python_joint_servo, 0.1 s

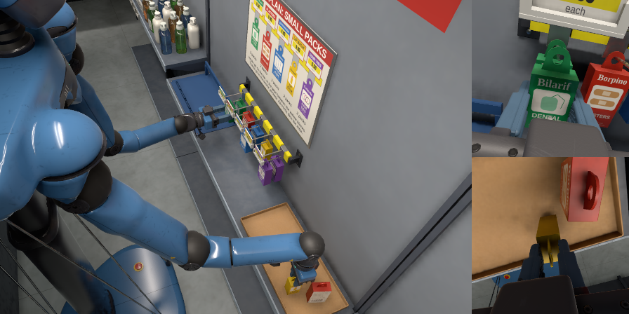R joints 17 26 68 0 -95 -9, 570 -368 880, 0 0 -100, -14 -99 0, 22. L joints 23 2 74 -59 26 56, 623 358 948, 100 2 0, 2 -100 0, 49. Torso joints 760. Base. Camera 177 -697 1988, 28 59 -76, 93 -38 4
right.servo_j([0.300, 0.458, 1.194, -0.002, -1.652, -0.159])
right.gripper.move(0.022)
left.servo_j([0.408, 0.036, 1.285, -1.030, 0.459, 0.980])
left.gripper.move(0.049)
torso.move(0.760)
base.move(0.000, 0.000, 0.000)

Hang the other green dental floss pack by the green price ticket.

right.servo_j([0.300, 0.459, 1.193, -0.002, -1.653, -0.159])
right.gripper.move(0.000)
left.servo_j([0.410, 0.036, 1.284, -1.031, 0.461, 0.980])
left.gripper.move(0.064)
